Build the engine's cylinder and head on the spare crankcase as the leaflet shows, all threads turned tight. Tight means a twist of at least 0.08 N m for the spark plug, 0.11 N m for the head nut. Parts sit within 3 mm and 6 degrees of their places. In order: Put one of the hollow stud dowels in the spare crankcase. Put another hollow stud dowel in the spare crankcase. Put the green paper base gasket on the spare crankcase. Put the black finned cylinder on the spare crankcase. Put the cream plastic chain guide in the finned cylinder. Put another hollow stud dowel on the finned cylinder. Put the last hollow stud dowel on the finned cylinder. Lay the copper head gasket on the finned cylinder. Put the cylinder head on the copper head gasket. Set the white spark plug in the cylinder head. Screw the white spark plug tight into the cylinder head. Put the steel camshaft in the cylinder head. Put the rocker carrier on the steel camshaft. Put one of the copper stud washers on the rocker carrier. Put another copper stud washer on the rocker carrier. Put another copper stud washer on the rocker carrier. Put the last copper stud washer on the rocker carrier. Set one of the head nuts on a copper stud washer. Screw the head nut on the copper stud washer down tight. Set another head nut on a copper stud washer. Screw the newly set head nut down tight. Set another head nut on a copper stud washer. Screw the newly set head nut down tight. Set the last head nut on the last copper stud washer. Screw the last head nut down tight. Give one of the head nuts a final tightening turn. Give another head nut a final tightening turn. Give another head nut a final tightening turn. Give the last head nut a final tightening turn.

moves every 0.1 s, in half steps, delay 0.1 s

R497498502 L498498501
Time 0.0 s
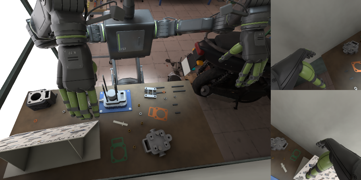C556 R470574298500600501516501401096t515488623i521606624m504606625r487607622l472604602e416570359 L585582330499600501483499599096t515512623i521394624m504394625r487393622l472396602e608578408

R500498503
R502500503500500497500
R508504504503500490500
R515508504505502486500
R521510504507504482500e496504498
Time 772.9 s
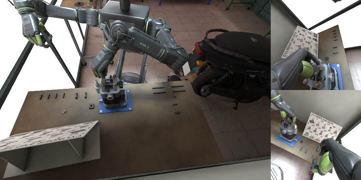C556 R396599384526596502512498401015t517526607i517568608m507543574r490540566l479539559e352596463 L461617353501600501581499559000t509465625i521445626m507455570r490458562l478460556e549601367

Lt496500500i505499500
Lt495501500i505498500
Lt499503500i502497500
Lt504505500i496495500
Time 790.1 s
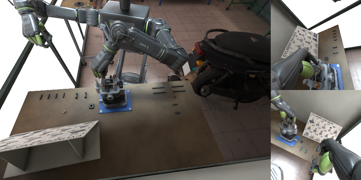C556 R396599384526596502512498401015t517526607i517568608m507543574r490540566l479539559e352596463 L460618353501600501581499559002t512466624i518443626m507455570r490458562l478460556e549601367

Li501516494
hold
Lt504489498i500511497
Lt498495499i500504499
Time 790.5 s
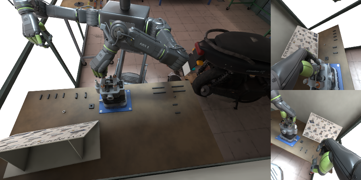C556 R396599384526596502512498401015t517526607i517568608m507543574r490540566l479539559e352596463 L461618353501600501581499559000t510464625i524446626m507455570r490458562l478460556e549601367

Lt494501500i504495501
Lt494502499i504494500
Lt499504499i500492501
Lt506505499i494493500
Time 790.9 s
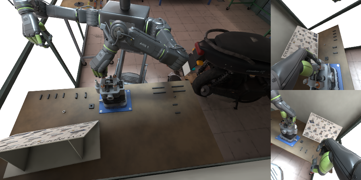C556 R396599384526596502512498401015t517526607i517568608m507543574r490540566l479539559e352596463 L461618353501600501581499559000t505465625i527446625m507455570r490458562l478460556e549601367

Lt510505500i490494500
Lt499500500i501500500
Lt500499500i499499500m500501502r500500501
Lt504500500i495498500m499501504r500501503l500500502
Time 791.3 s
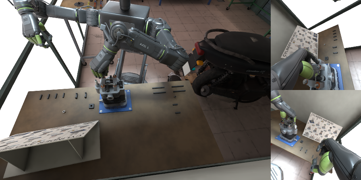C556 R396599384526596502512498401015t517526607i517568608m507543574r490540566l479539559e352596463 L461618353501600501581499559008t511470624i520439626m507455570r490458562l478460556e549601367

Lm499501504
L503498500500498500500t505503500i495496500r500501503
L503498500498492501500l500501501
L502498503498484501500l501501501
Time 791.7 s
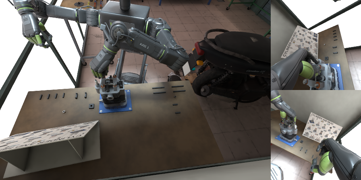C556 R396599384526596502512498401015t517526607i517568608m507543574r490540566l479539559e352596463 L461618353501600501580499559009t515470624i516436626m506456574r490460565l478460558e549601367

L502498503500476500500
L504500502500470500500
L504500502498468501500
L504498502498468501500
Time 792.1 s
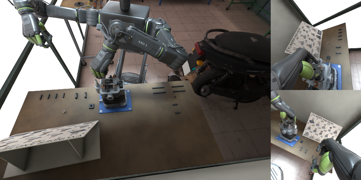C556 R396599384526596502512498401015t517526607i517568608m507543574r490540566l479539559e352596463 L461618353501600501569499572011t515471624i516435626m506456574r490460566l479461559e548599367

L504498502498468501500
L502500503498470501500
L502500503500470500500
L504500502500472500500
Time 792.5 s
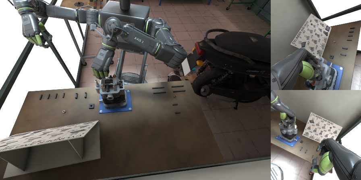C556 R396599384526596502512498401015t517526607i517568608m507543574r490540566l479539559e352596463 L461618353500600500550500586011t515471624i516435626m506456574r490460566l479461559e545597367

L504498502500476500500
L502498503498480501500
L503498500498486501500e492482503
L503498500500492500500
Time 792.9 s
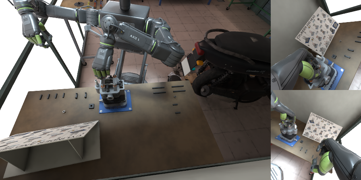C556 R396599384526596502512498401015t517526607i517568608m507543574r490540566l479539559e352596463 L461618353500600500533501594011t515471624i516435626m506456574r490460566l479461559e542595367

hold
hold
Lt500498500i500503500
Lt500495500i500505500
Li500506500
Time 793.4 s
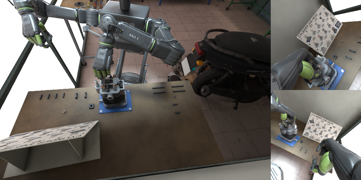C556 R396599384526596502512498401015t517526607i517568608m507543574r490540566l479539559e352596463 L461618353500600500530500595011t515471624i516435626m506456574r490460566l479461559e541593367

Lt500496500i500506500
Lt500496500i501506500
Lt501491497i502510496r500500499
Lt503476490i505525488m500500497r500500497l500500498
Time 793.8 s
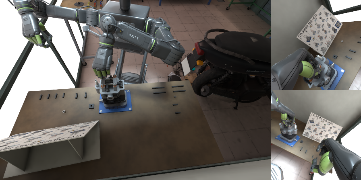C556 R396599384526596502512498401015t517526607i517568608m507543574r490540566l479539559e352596463 L461618353500600500530500595004t515467625i516441626m506456574r490460566l479461559e541593367

Lt505463481i508536478
L502498503t505462479i508537477m500500497r500500497l501500497
Lm500500497r500500497
Lm500500497l501500498
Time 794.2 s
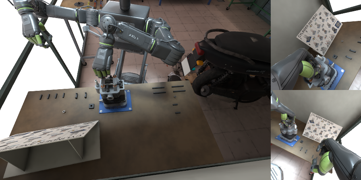C556 R396599384526596502512498401015t517526607i517568608m507543574r490540566l479539559e352596463 L461619353500600500530500595000t515465624i516443625m506456571r491460564l479461557e541593367

Lt505463480i508538477m500500497r500500497l500500498
Lm500500497l500500498
Lm500500497r499500497l500500498
hold
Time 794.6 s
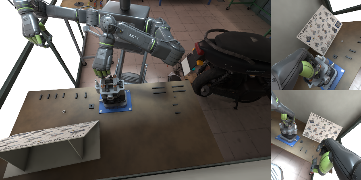C556 R396599384526596502512498401015t517526607i517568608m507543574r490540566l479539559e352596463 L461619353500600499530501595000t515464624i516442625m506456568r491460560l479460554e541593367

Lm500500497r500499497l500499498
hold
hold
L501498502500506500500m500499498r499499499l500499499
L501498502500514500500
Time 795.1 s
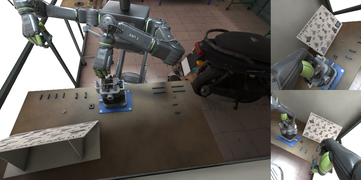C556 R396599384526596502512498401015t517526607i517568608m507543574r490540566l479539559e352596463 L461619353500600499530501595000t515464624i516442625m506456564r491459557l479460552e541593367

L504498502500522500500
L504498502500528500500r500498499
L501498502500530500500e521506502
L501498502500530500500
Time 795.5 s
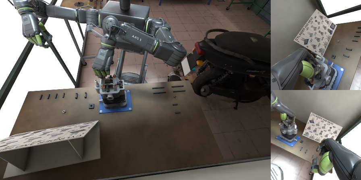C556 R396599384526596502512498401015t517526607i517568608m507543574r490540566l479539559e352596463 L461619353500600499544501590001t517464624i516442625m506455563r490458556l478459551e544595367

L502498503500532500500
L501498502500532500500
L501498502500532500500
L502498503500532500500
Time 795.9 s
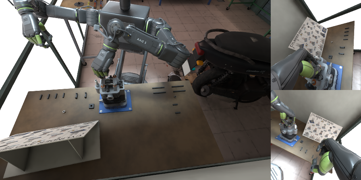C556 R396599384526596502512498401015t517526607i517568608m507543574r490540566l479539559e352596463 L461619353500600499563501577001t518464624i516442625m506455563r490457556l478459551e549597367

L502498503501530502500
L501498504501530502500t500464480
L501498504500524500500
L501498504500518500500
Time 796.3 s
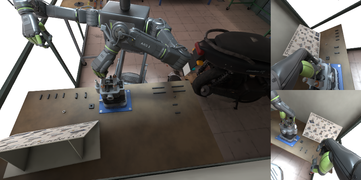C556 R396599384526596502512498401015t517526607i517568608m507543574r490540566l479539559e352596463 L461619352499600499579501561001t520464624i516442625m506455563r490457556l478459551e551600367

hold
hold
Lt498464481i508539476
hold
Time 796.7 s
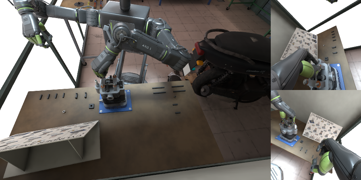C556 R396599384526596502512498401015t517526607i517568608m507543574r490540566l479539559e352596463 L461619352499600499584501554000t520464623i516442625m506455563r490457556l478459551e552601367

hold
hold
hold
L502498503500504500500
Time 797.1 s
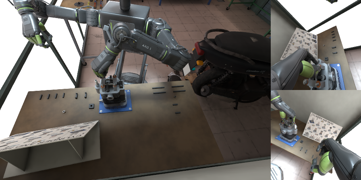C556 R396599384526596502512498401015t517526607i517568608m507543574r490540566l479539559e352596463 L461619353499600499584501554001t519464624i516442625m506455563r490457556l478459551e552601367

L502498503502510499500
L502498503502514499500
L502498503500516500500t497464481
L502498503500514500500
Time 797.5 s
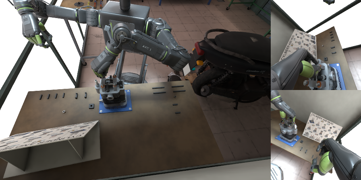C556 R396599384526596502512498401015t517526607i517568608m507543574r490540566l479539559e352596463 L461619352500600500587501549001t519464624i516442625m506455563r490457556l478459551e552602367

L502498503500512500500
hold
hold
hold
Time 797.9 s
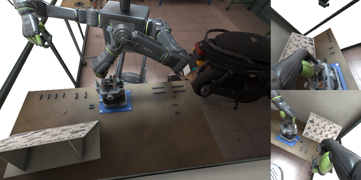C556 R396599384526596502512498401015t517526607i517568608m507543574r490540566l479539559e352596463 L461619353499600499591501542001t518464624i516442625m506455563r490457556l478459551e552603367

Lt497481492i504522490
Lt500501500i500501500
Lt500502500i499498500
Lt500504500i499496500
Lt498506500i499494499m500500502r500501502l500501502
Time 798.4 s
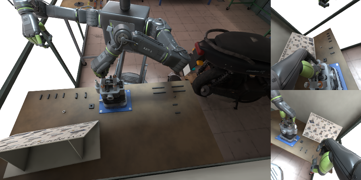C556 R396599384526596502512498401015t517526607i517568608m507543574r490540566l479539559e352596463 L461619353499600500591501542005t519466624i515439626m506455563r490457556l478459551e552603367

Li500494499m500503504r500503503l501503503
Lt497503501i499497500m500501505r500502506l500502505
Lm500501507r500501504l500501503
L503498500i500501500m500500506l500500502
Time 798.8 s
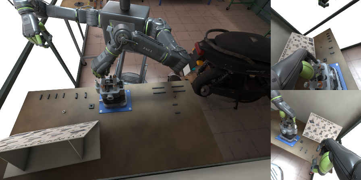C556 R396599384526596502512498401015t517526607i517568608m507543574r490540566l479539559e352596463 L461619353499600500591501542012t516472624i515433625m506457567r490460560l478461555e552603367

Lm500499504r500500502l501500502
Li500501500m500500502r500500502
Lm500500502r500500502
Lm500500502r500500502l500500502
Lm500500502r500500502
Lr500500502
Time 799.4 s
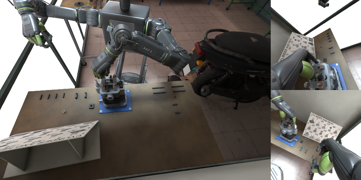C556 R396599384526596502512498401015t517526607i517568608m507543574r490540566l479539559e352596463 L461619353499600500591501542012t515472625i515434625m507457573r490460564l479461558e552603367

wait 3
L503492500i500501500
L504484502
L502470503
L502462503
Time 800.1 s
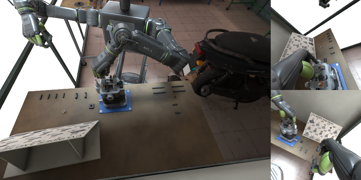C556 R396599384526596502512498401015t517526607i517568608m507543574r490540566l479539559e352596463 L461617352499600500591501542011t515472625i515435626m507457574r490460566l478461559e552602367

L501464502
L501474502
L502486503
hold
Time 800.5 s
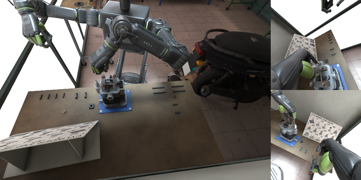C556 R396599384526596502512498401015t517526607i517568608m507543574r490540566l479539559e352596463 L461611353499600500591501542011t515472625i515435626m507457574r490460566l478461559e550599367

hold
L503498500
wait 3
Rt501500501i500501502
Rt501494508i498508510
Rt502481517i498522517
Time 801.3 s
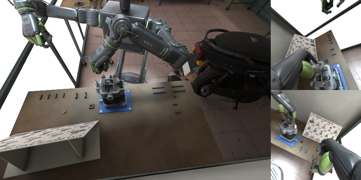C556 R396599384526596502512498401016t517525607i517569609m507543574r490540566l479539559e352596463 L461610353499600500591501542011t515472625i515435626m507457574r490460566l478461559e550598367

Rt501470516i498530514
Rt499471508i500524505
Rt497480500i501515498
hold
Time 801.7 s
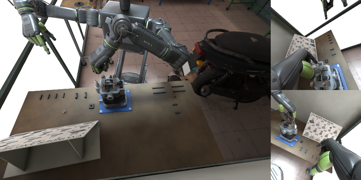C556 R396599384526596502512498401063t518494624i515600625m507543574r490540566l479539559e352596463 L461610353499600500591501542011t515472625i515435626m507457574r490460566l478461559e550598367

Rt498496499
Ri500504499
hold
hold
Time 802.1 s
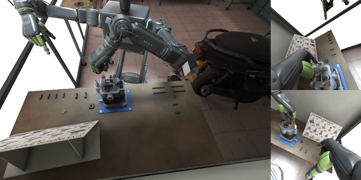C556 R396599384526596502512498401071t515488623i515604624m507543574r490540566l479539559e352596463 L461610353499600500591501542011t515472625i515435626m507457574r490460566l478461559e550598367

hold
R505512486500500503500t500516501i500489501 L521496502501496502500
R506530471499500506500t500511502i500489502 L544492502504490502500e539500508
R508548451499500506500t500514501i500485501 L571490502506484505500e562500516
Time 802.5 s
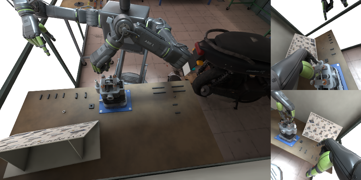C556 R396601382525597502512499401060t515496625i515599625m507543574r490540566l479539559e352596462 L464610353499600500590501544011t515472625i515435626m507457574r490460566l478461559e551598367

R511560437499502508500t500511500i500487500 L590486503508480507500
R510572430498502511500i500489500 L600486503509478508500
R509574426497502510500t500510500i500489500 L602486503509478508500
R508578424497502510500t500510500i500488500 L605484504509476508500
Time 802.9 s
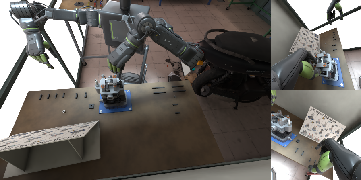C556 R397615367519598501511499401040t515509625i515584625m507543574r490540566l479539559e353597455 L483607353493600505582503557011t515472625i515435626m507457574r490460566l478461559e567600372

R509576426498502511500t500509500i500488500 L602486503510476507500
R509576426498502511500t500509500i500489500 L602486503510476507500
R508576424497502510500t500509500i500495500e521510444 L605486504509476506500
R508574424496502511500t500501499i500497499 L600486503509478506500
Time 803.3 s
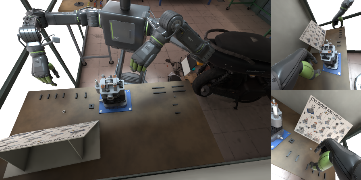C556 R398633350512599501510500400022t515520625i515569626m507543574r490540566l479539559e356601442 L505604353486598510570502571011t515472625i515435626m507457574r490460566l478461559e585603382

R507574425496502511500t500506498i500492498m500500498r500500498l500500498 L591486505508480507500e555502556
R507576430497502510500t500502500i500498500m499500500r500500501l500500501 L578488504506482505500e547500552
R506572441497502510500t500506499i500496499m500500499r500500499l500500499 L560490503505486504500
R504564455499500508500t501507499i501495499m500500497r500500497l500500497 L540492503504490502500
